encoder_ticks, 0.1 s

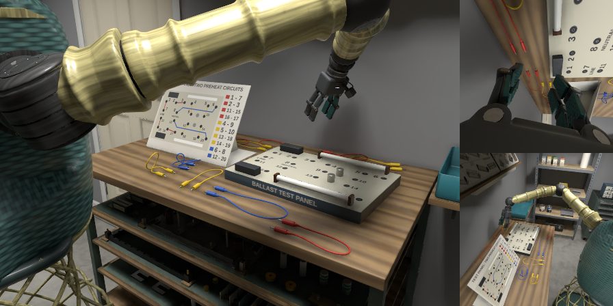R joints 114 39 55 79 -48 -55 -45, 918 -210 182, 16 42 -89, -93 37 1, 60. Torso joints 636. Base. Camera -119 -817 441, 67 67 -33, 70 -71 -2
3346,2487,2669,2950,1504,1419,1537,60,636,0,0,2048

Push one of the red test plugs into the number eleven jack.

3272,2432,2687,2798,1643,1367,1272,60,638,0,0,2048
